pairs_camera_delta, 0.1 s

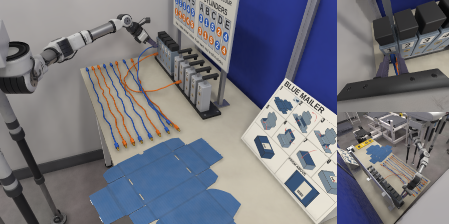R -79 -383 1623, 66 39 64, 34 60 -73, 22. Base. Camera 847, 0 -78 -63

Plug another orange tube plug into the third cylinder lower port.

position x=+0 y=+0 z=+0 | base forward=+0 left=+0 turn_left=+0.0
